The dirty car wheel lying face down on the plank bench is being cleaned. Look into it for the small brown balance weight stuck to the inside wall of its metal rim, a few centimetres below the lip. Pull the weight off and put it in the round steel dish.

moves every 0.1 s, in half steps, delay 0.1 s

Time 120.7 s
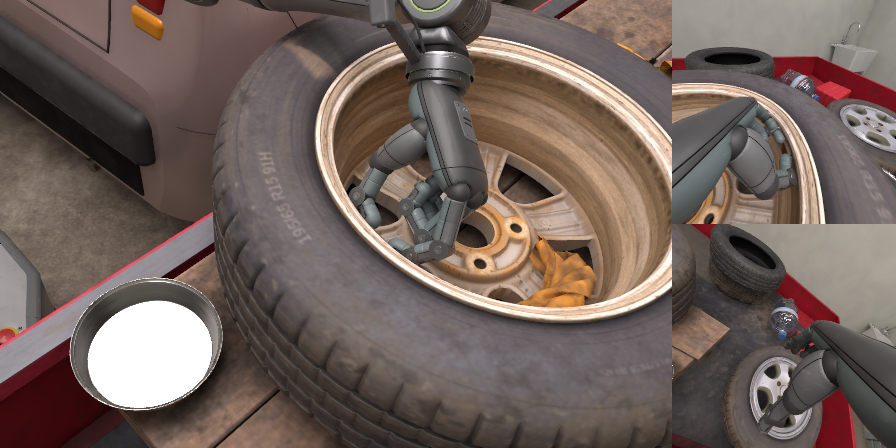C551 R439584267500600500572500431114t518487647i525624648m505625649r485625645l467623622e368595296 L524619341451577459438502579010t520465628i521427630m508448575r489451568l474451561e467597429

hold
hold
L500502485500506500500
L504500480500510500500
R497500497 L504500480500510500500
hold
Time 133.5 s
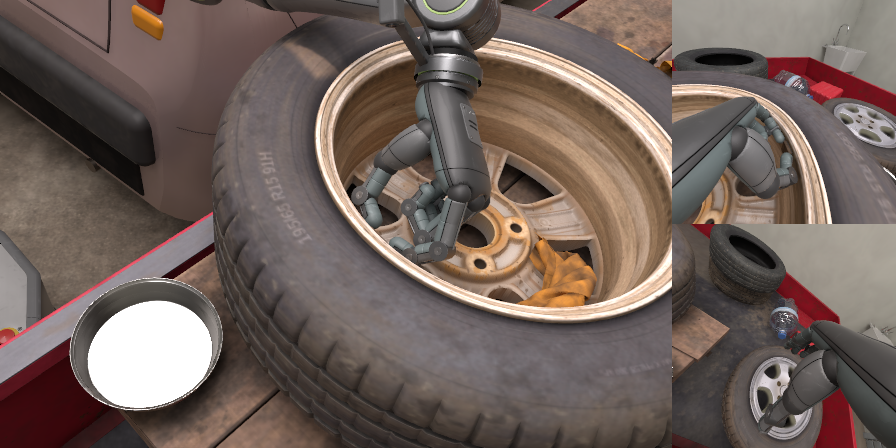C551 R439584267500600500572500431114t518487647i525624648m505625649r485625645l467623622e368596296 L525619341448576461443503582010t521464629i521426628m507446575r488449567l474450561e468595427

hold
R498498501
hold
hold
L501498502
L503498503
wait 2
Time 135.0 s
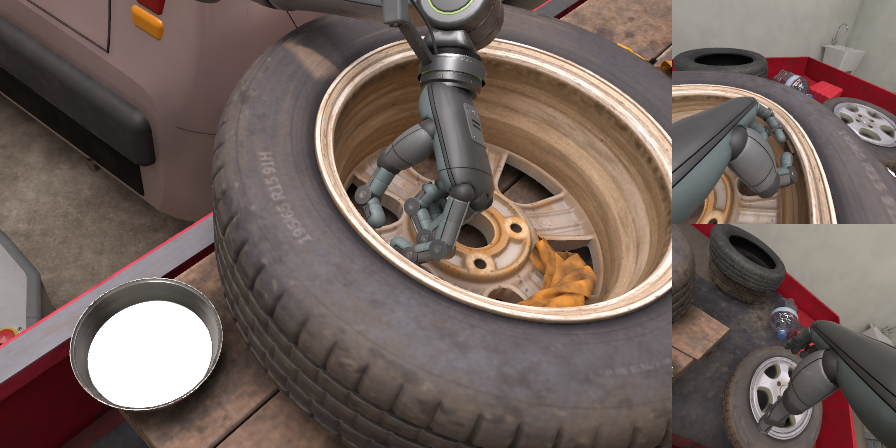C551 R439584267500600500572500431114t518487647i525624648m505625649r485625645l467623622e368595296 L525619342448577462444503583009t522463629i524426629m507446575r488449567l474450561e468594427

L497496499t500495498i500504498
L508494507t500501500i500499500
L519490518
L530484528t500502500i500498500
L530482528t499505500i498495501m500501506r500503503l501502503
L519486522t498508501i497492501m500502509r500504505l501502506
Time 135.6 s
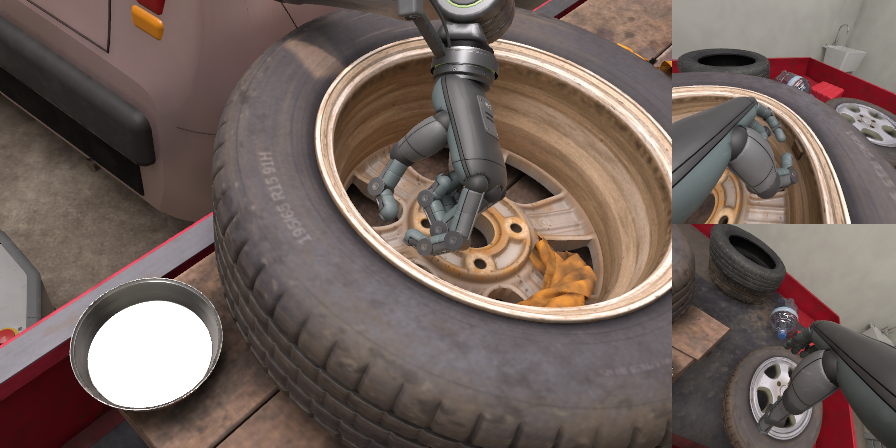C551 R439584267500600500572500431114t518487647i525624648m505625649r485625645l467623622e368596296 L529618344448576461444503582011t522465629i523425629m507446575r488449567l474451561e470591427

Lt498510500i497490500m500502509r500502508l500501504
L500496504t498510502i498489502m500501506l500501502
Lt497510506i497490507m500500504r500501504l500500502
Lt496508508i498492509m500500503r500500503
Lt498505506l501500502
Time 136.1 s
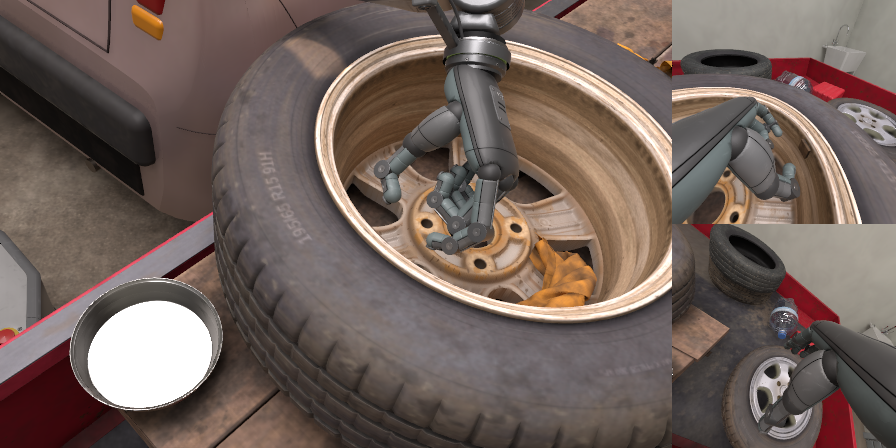C551 R439584267500600500572500431114t518487647i525624648m505625649r485625645l467623622e368596296 L532617346448577462444503583034t518480634i519408635m507448587r488453576l474453567e471588426

Lt500501502r500500502l501500502
Lt499500501i500498502
Lt501506505i499492506r500500501l500500501
Lt504517510i499482510
Lt499524508i500478507l500500501
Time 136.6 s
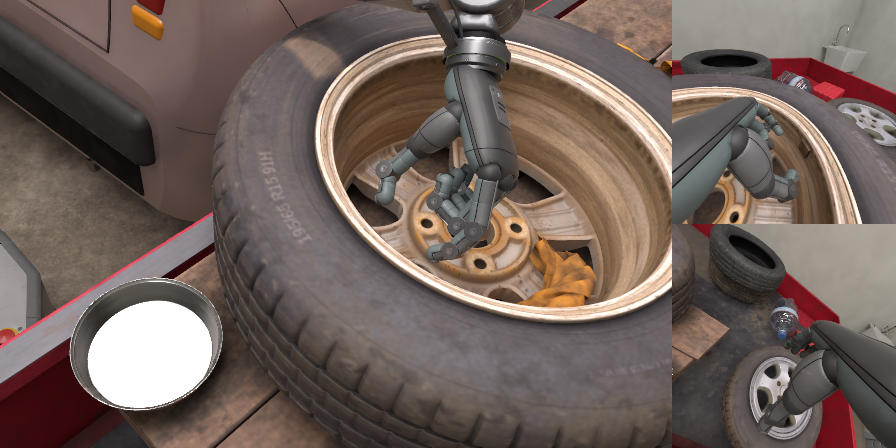C551 R439584267500600500572500431114t518487647i525624648m505625649r485625645l467623622e368596296 L532617346448577462444503583051t519491644i517394646m507448588r488452579l474453569e471588426

Lt496521503i501483501
Lt501511500i501491499l500501501
Lt502506499
hold
Ll501500501
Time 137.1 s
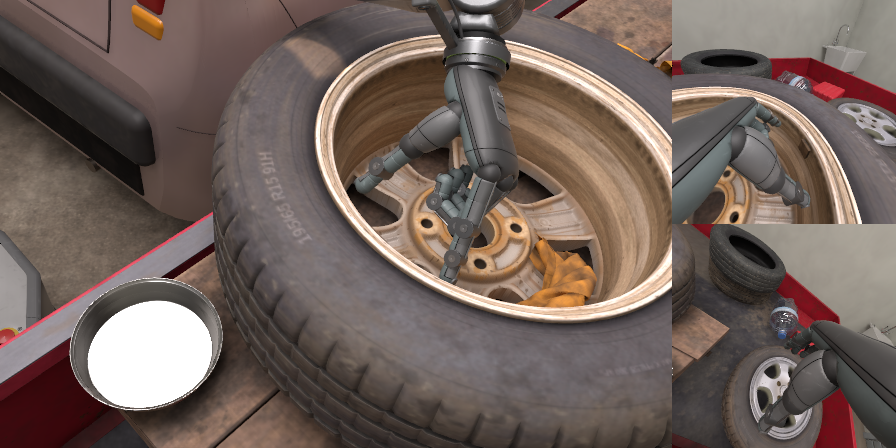C551 R439584267500600500572500431114t518487647i525624648m505625649r485625645l467623622e368596296 L532617346448577462444503583083t518513647i518376648m507448588r488452579l474454570e471588426

L498496501502498504500t499492501i500503501
L499496503505492511500t500488501i500506501
L499498503507486519500t500487501i500509501
L499498503508480527500t500489500i500510500
L502500504511476533500t500489500i500509500
L502500504512476536500t500489500i500510500
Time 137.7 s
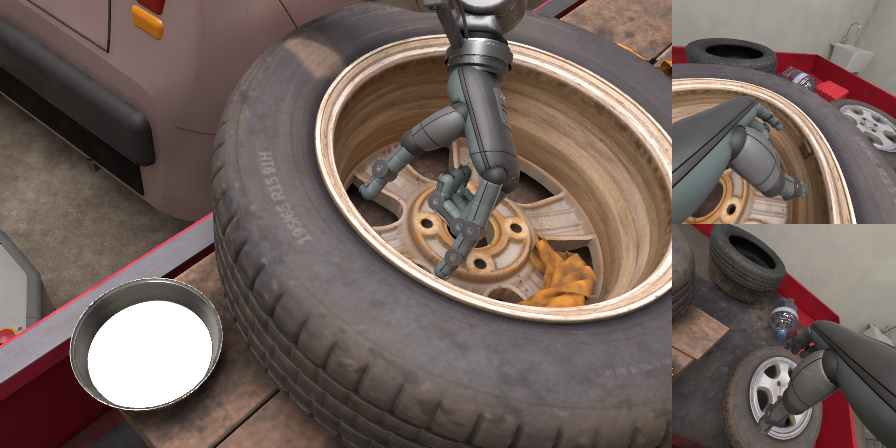C551 R439584267500600500572500431114t518487647i525624648m505625649r485625645l467623622e368596296 L532617347443571460437493577060t518496648i518389649m507448588r488452579l475454571e471587425

L502500504512474536500t500489500i500510500
L500500504512474536500t500489500i500510500
L498500505512474536500t500490500i500510500
L498498505512474536500t500491500i500510500
L498500505512474536500t500491500i500511500
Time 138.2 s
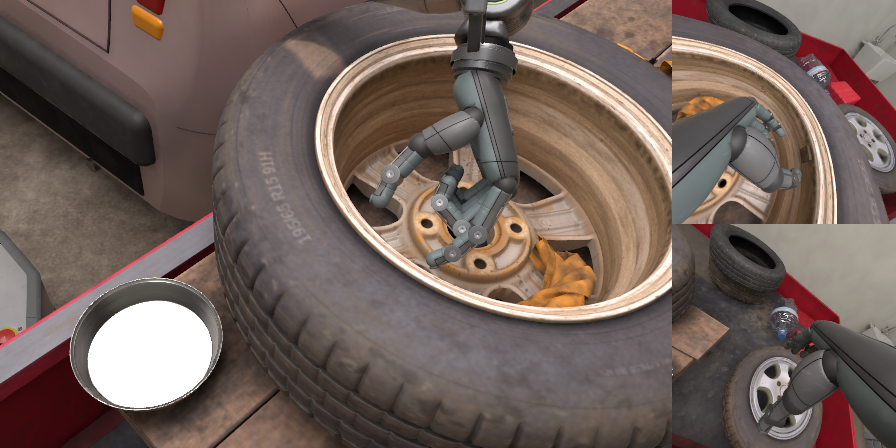C551 R439584267500600500572500431114t518487647i525624648m505625649r485625645l467623622e368596296 L533617347433558454429467562035t518479648i518405649m507448588r488452579l475454571e472584423

L497500503512474536500t500492500i500511500
L497502503512474536500t500500499i500503500
L495500504511476534500t501488497i501513497m500500498r500499498l500500498
L493500503511476534500t500499500i500503500m500500501r500499500l500500499
L493500503512474536500t499500501i499502501m500500501r500500501l500500501
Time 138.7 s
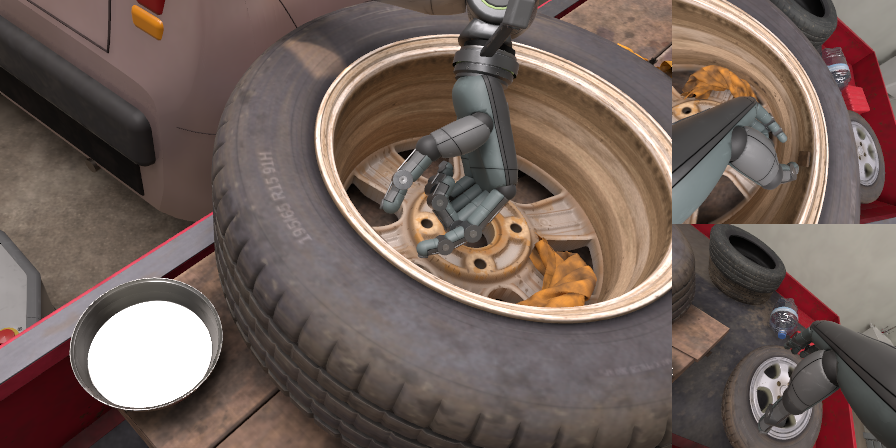C551 R439584267500600500572500431114t518487647i525624648m505625649r485625645l467623622e368596296 L533618348429545446430445546020t518470647i518417649m507449588r488452578l475454571e473582421

L492500502512474536500t500497500i500505500m500499500r500501500l501500500
L490500502512474536500t501481495i502520494m500500497r500500496l500500497
L490500502512476536500t500499500i500502499m500500501r499500500l501500500
L488500503512476536500t499508502i499491502m500500502r500500502l500500501
L487500501512474536500l500500502
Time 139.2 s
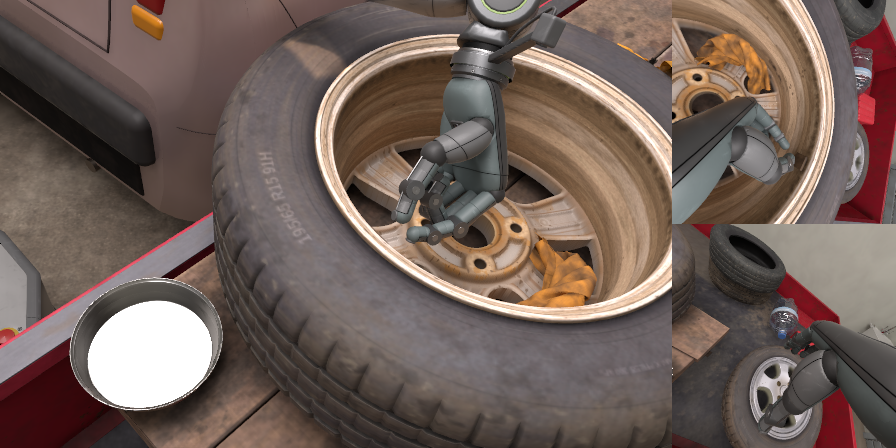C551 R439584267500600500572500431114t518487647i525624648m505625649r485625645l467623622e368596296 L533618348430529435443422526005t518461646i519428647m508449588r488452577l475454570e473581420

L487500500512474536500
L485500500512474536500
L485500500512474536500
L485500500512474536500
L484498499512476536500
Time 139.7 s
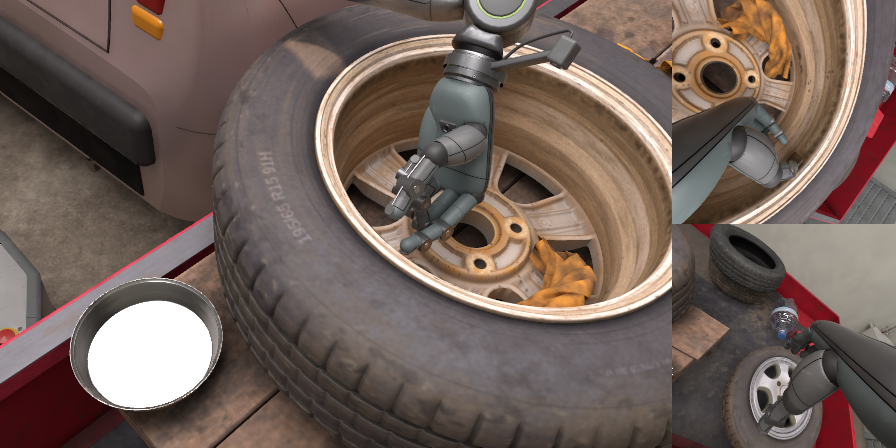C551 R439584267500600500572500431114t518487647i525624648m505625649r485625645l467623622e368596296 L531618347438518424463408509018t517470648i518419649m508448589r488452579l475454571e472583421

L483498497511476534500
L481500498511476534500
L484500499510478531500
L486498498507482525500
L488496499504488518500
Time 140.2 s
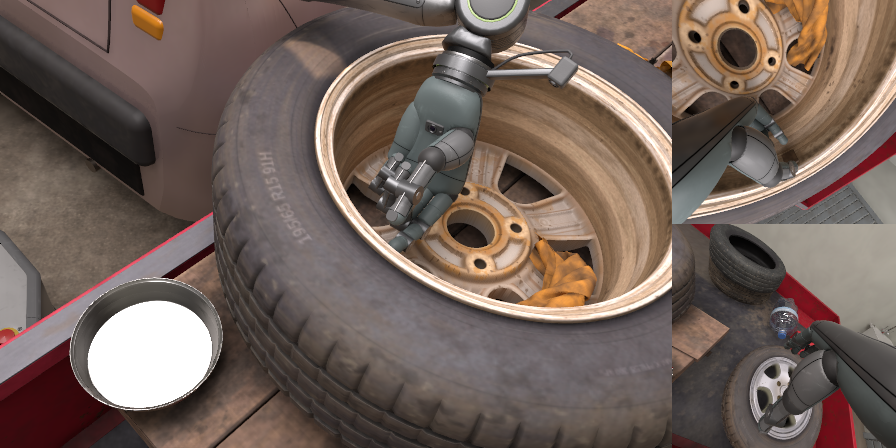C551 R439584267500600500572500431114t518487647i525624648m505625649r485625645l467623622e368596296 L530618346449510415487401496018t517470648i518419649m508448589r488452579l475454571e472586423

L490496498502494510500
hold
L494496501
hold
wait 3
L487498495
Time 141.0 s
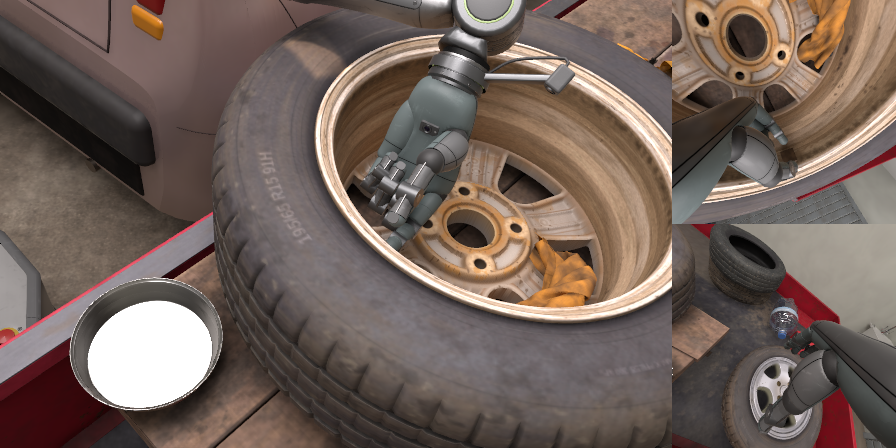C551 R439584267500600500572500431114t518487647i525624648m505625649r485625645l467623622e368596296 L529618346452508413493400494018t517470648i518419649m508448589r488452579l475454571e471586423

L479500488
L475500483
L476498487
L482496491
hold
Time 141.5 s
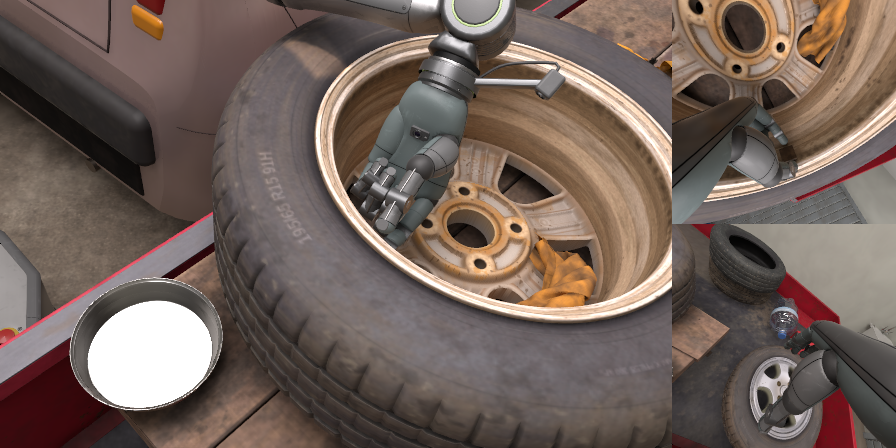C551 R439584267500600500572500431114t518487647i525624648m505625649r485625645l467623622e368596296 L526619344452509413493400494018t517470648i519420649m508448589r488452579l475454571e470590424

R496498500 L489496494
hold
Li498499500
hold
L489496494t500496500i499502500
Lt500494500i499503500
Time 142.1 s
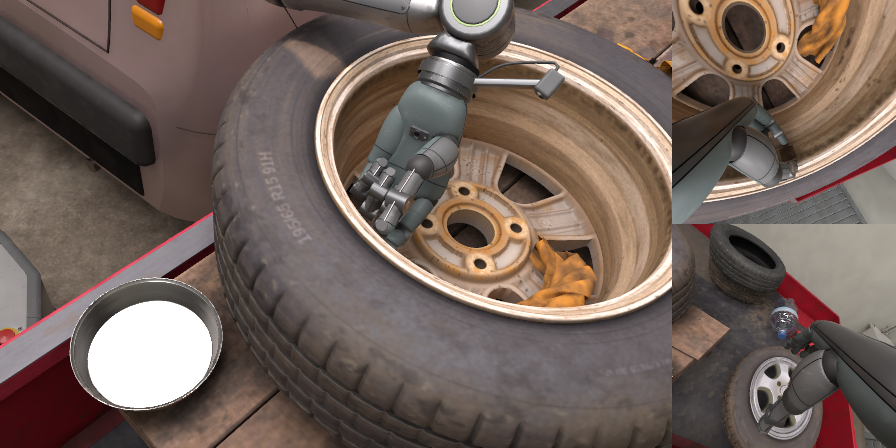C551 R439584267500600500572500431114t518487647i525624648m505625649r485625645l467623622e368596296 L526619344452509413493400493017t518469648i518420649m508448589r488452579l475454571e470590425

hold
Lt500499500i499503500
Lt500500499i500504500
hold
Li500505500
Lt500501500i500505500
Li500506500
Li500507499
Li500508499
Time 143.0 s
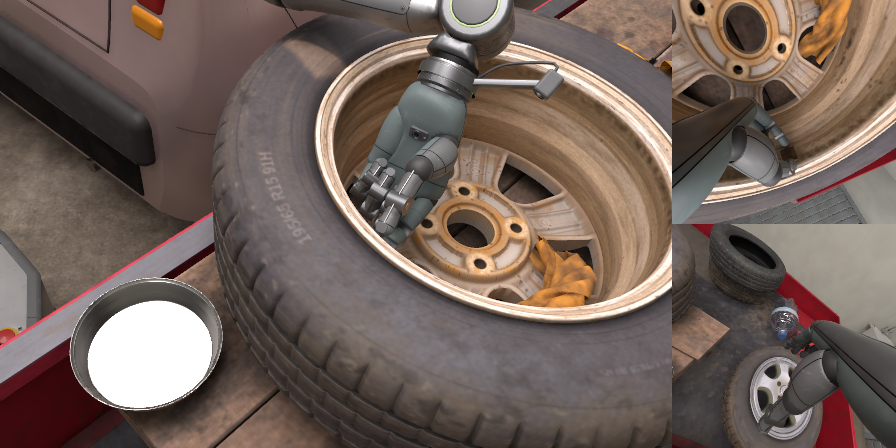C551 R439584267500600500572500431114t518487647i525624648m505625649r485625645l467623622e368596296 L526619344452510413493401493013t518467648i519424650m508448589r488452579l475454571e470590425

Li500508499
hold
Li500503499
Lt501494499i501508497m500500498r500500498l500500499
Lm500500497r500500497l500500498
Lt501494499m500500497
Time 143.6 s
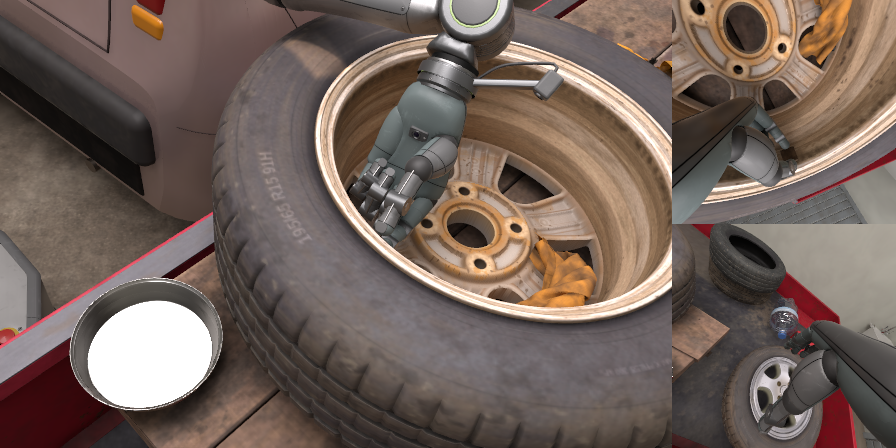C551 R439584267500600500572500431114t518487647i525624648m505625649r485625645l467623622e368596296 L526619344452509413493400493009t518466648i519430649m508448588r488452578l474454570e470590425

Li501507498m500500498r500499498l501499498
Lm500500498
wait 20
L494492496
L499492498
L500492500
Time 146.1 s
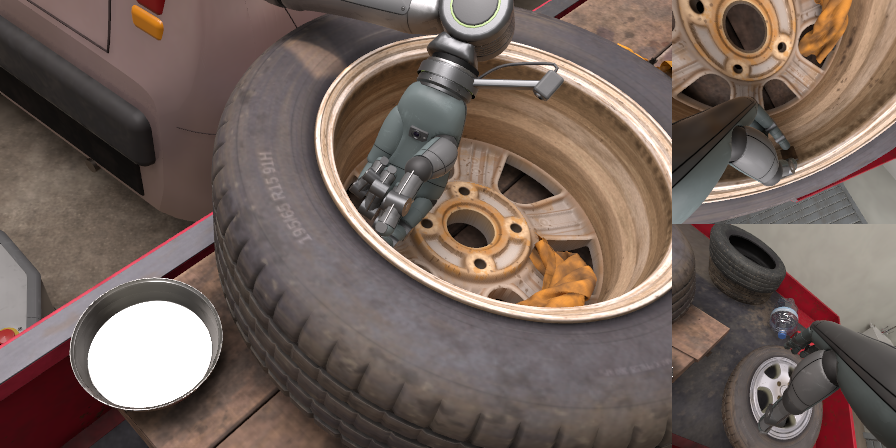C551 R439584267500600500572500431114t518487647i525624648m505625649r485625645l467623622e368596296 L526619344452509413493400494005t519463647i519433648m508448584r488451575l475453568e470590424

L497494499t500497500r500500499
R496498500 Lt500497499i501506498m500500499l500500499
Lt500496499i501507498
Lt500496499i501508498m500500499r500500498l500500499
Lt500496499i502509497m500500498l500500498
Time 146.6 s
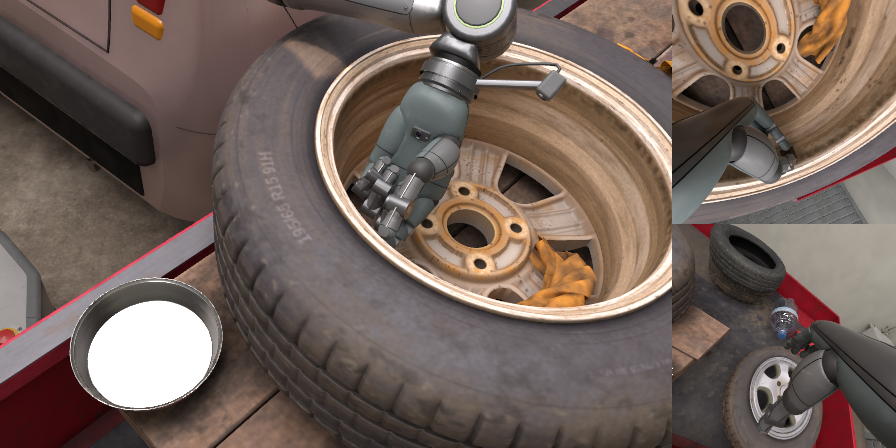C551 R439584267500600500572500431114t518487647i525624648m505625649r485625645l467623622e368596296 L527619344451509413493400494000t519458646i519433649m508448583r489452574l475452567e470589424

Lt500496499i502510497m500500496r500499497l500499497
Lt500495499i502511496r500500497
L496492500t500494498i502512495m500500496r499499497l500499497
Li502513495m500500497r499499497
Lm500500497r500499497l500499498
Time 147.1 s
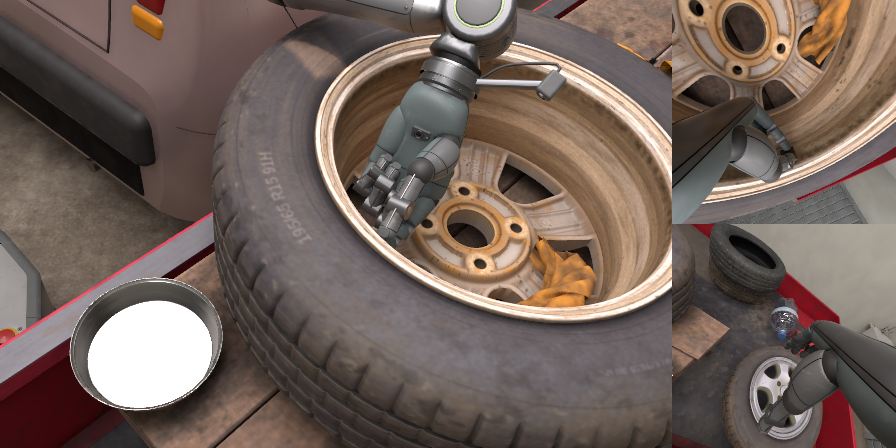C551 R439584267500600500572500431114t518487647i525624648m505625649r485625645l467623622e368596296 L527619344451509413493400494000t519457646i520433649m508448578r488451569l474451563e470589424

L496492500t500492497i502515494m500499497r500499498l500499498
Lt501491497i503517494r500499498
Lt501490497i503518493m500499499
Lt501489496i503519492m500500501r500499500l501500500
R498498501 L496492502t501488495i503520491r500500501l501501501
L500492504t501487495i503521491m500501502
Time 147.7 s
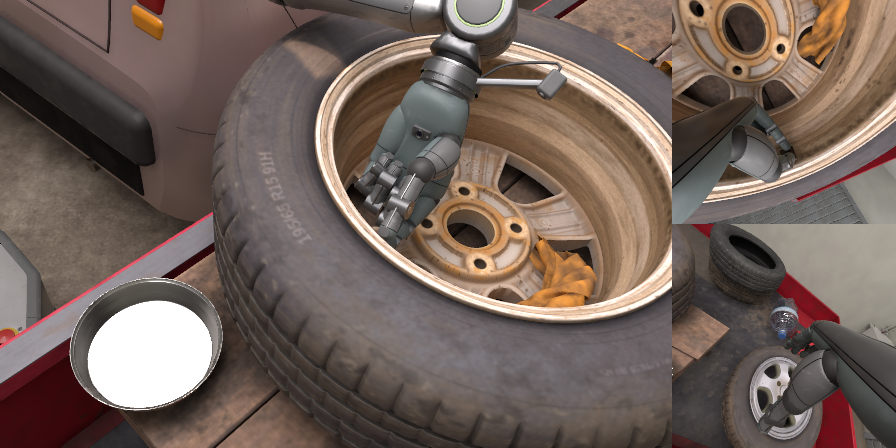C551 R439584267500600500572500431114t518487647i525624648m505625649r485625645l467623622e368596296 L527619344452509413493400494000t519457646i519433649m508447576r488449567l474450561e470589424

Lt502486495i504522490r500500501l500501501
R496496500 Lt502485495i504523490
Lt502484494i504524489
Li502525488
Lt503483493i505526488
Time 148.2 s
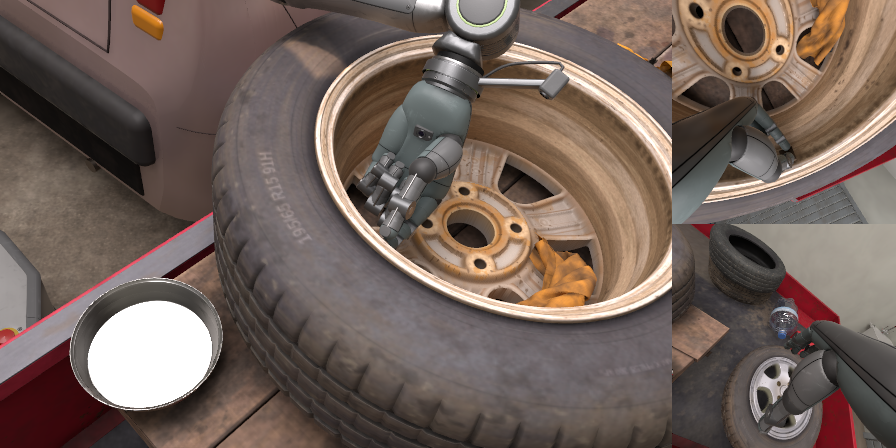C551 R439584266500600500572500431114t518487647i525624648m505625649r485625645l467623622e368596296 L527619344451509413493400494000t517456646i519432649m508447577r488449569l474451562e471588423

Lt503481492i505527487m500499499
Li505528487r500500499l501499500
L501492506t503480491i505529486l501499499
L503494507
Lt501487494i504529485m500500499r499499499
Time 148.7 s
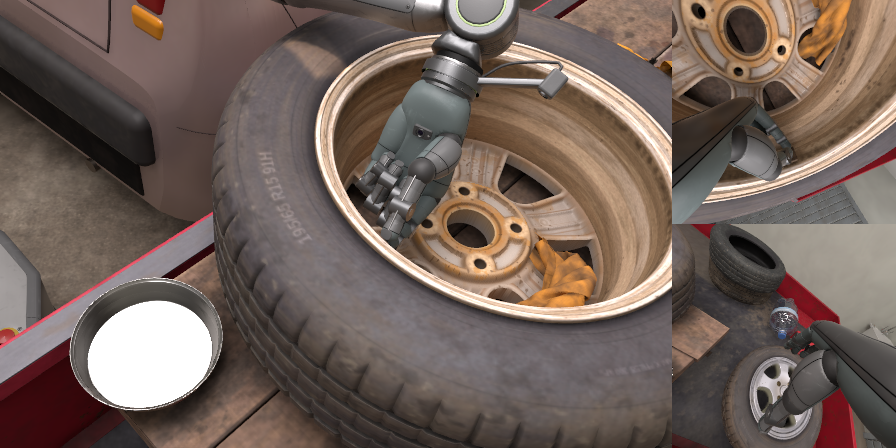C551 R439584267500600500572500431114t518487647i525624648m505625649r485625645l467623622e368595296 L528618345452509413493400494000t519449643i520438647m508447576r488450568l474450561e471588423

Lt502482493i505528486
Lt499511505i499494502m499502512r500503511l500503510
L496498500t499508505i499497502
Lt499504504i499500502
R496498502 Lt500498502
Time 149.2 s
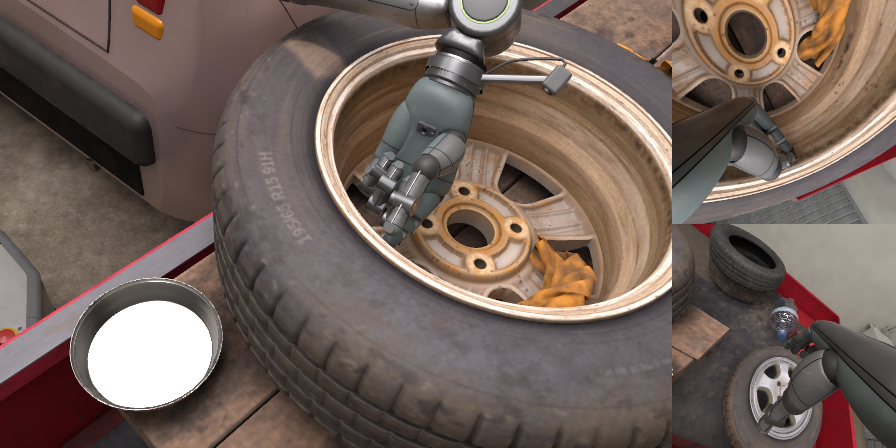C551 R439584267500600500572500431114t518487647i525624648m505625649r485625645l467623622e368596296 L528618345451508413493400494000t518457648i519435650m507449587r488452578l474454571e471587423

Lt500495500i501504499l501500500
Lt500499500i500499500
Lt499512503i498483504
Lt499533503i497458503
R497498499 Lt500542501i498445499
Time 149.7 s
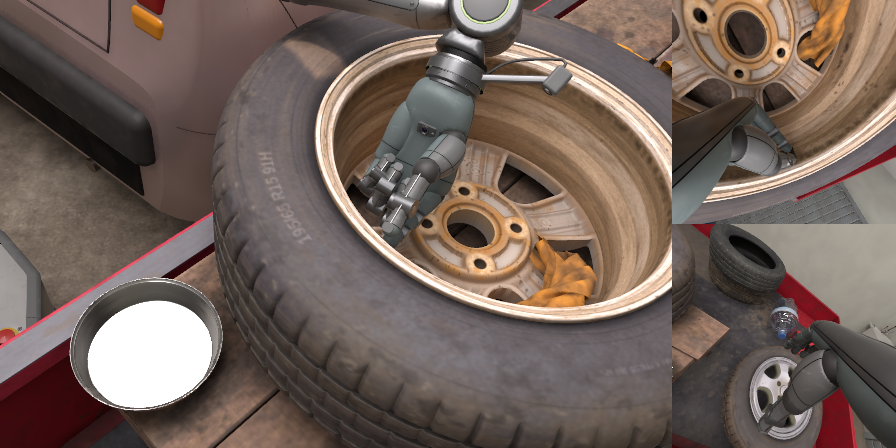C551 R439584267500600500572500431114t518487647i525624648m505625649r485625645l467623622e368596296 L528618345451508413493400494015t517468651i518422653m507448588r488452578l475453571e471587423

Lt501540497
Lt501529495
Li500487496
hold
hold
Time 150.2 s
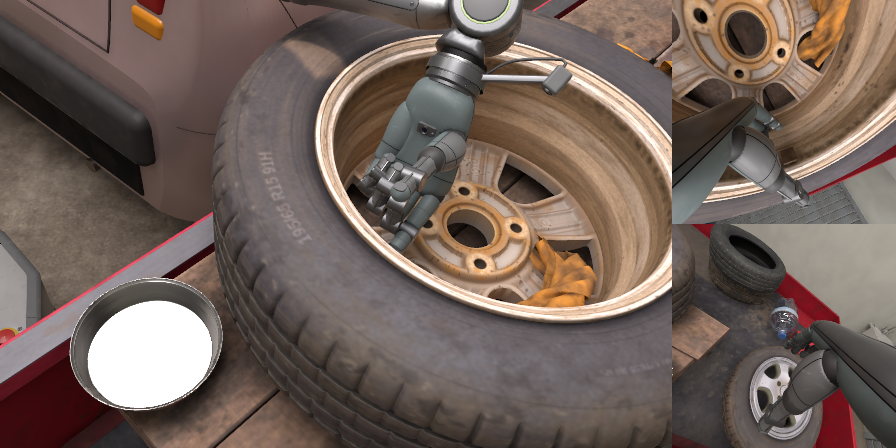C551 R439584267500600500572500431114t518487647i525624648m505625649r485625645l467623622e368596296 L528618345452508413493400494079t518512647i518382650m507448588r488452578l475453571e471587423

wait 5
Lt499497501i500498500
Lt499491501i500502500
Lt500488501i500506500
Lt500488500i500509500
Lt500490500i500509500
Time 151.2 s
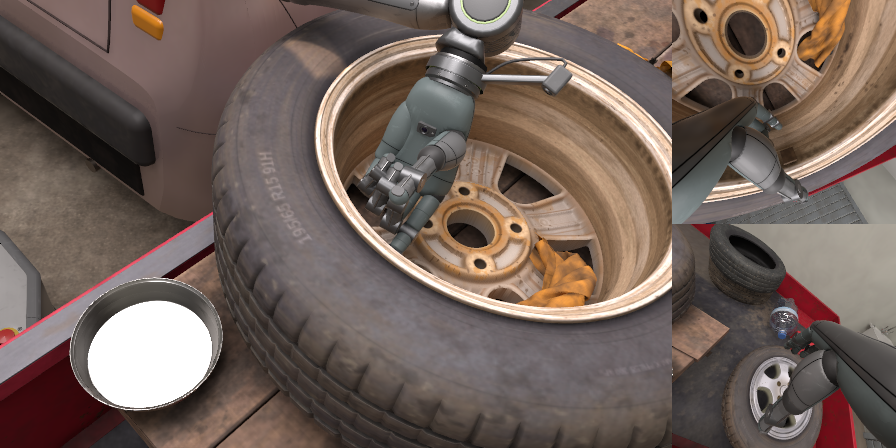C551 R439584267500600500572500431114t518487647i525624648m505625649r485625645l467623622e368596296 L528618345452508413493400494070t518504648i518384650m507448588r488452578l475453571e471587423

Lt500490500i500510500
Lt500491499i500510498
Lt500490493i500510492
Lt500489485i500510486
Lt501491483i501509483
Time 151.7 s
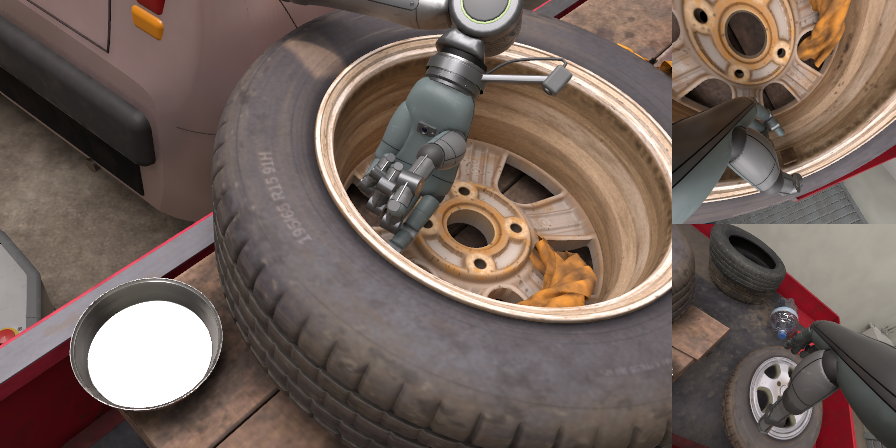C551 R439584267500600500572500431114t518487647i525624648m505625649r485625645l467623622e368596296 L528618345452508413493400494041t518485644i518404644m507448588r488452578l475453571e471587423

Lt501494488i502509489
Lt501494494i502509495
Lt501494498i501503499
Lt500497499i500503500
Li500503500
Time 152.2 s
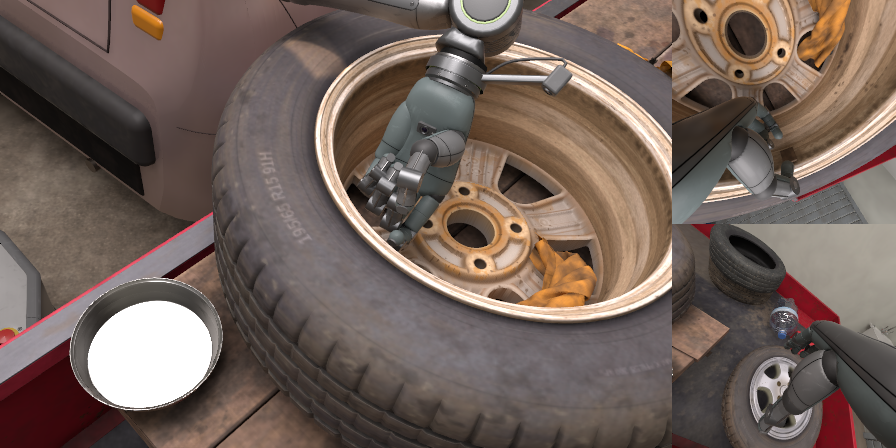C551 R439584267500600500572500431114t518487647i525624648m505625649r485625645l467623622e368596296 L528618345452508413493400494024t520474628i520417630m507448588r488452578l475453571e471587423

Lt500499500i500503500
Lt501496500
Lt501497499i501503499r500500499
Lt500499500i500501500r500500501
Li500501500r500500501
